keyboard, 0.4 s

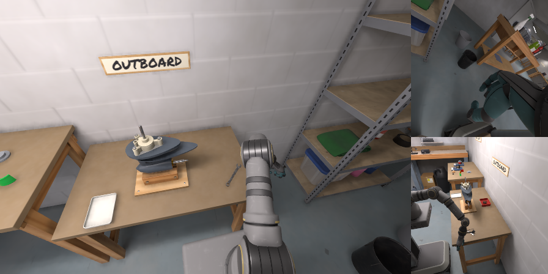R 368 762 492, 0 100 0, 87 0 -49, 15, tips 14 20 90, 14 59 92, 6 37 62. Base. Head -12 44. Camera 816, 0 69 72, 100 0 0

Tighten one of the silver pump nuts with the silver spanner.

> d1 f7 s1 e2
